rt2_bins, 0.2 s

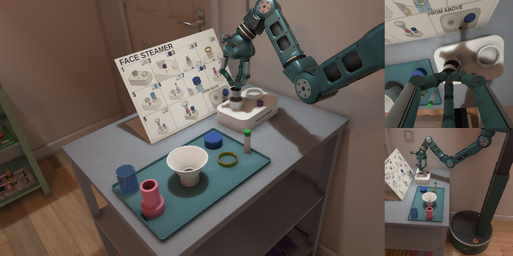R 579 100 155, 5 10 -99, -42 -90 -11, 8, tips 0 -12 152, 10 6 152, -13 7 152. Base. Camera -226 585 601, 78 -30 -55, -41 -91 -9

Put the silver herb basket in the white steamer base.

0 129 126 126 128 128 128 255 128 128 128 128 128 128 128 128 129 128 128 128
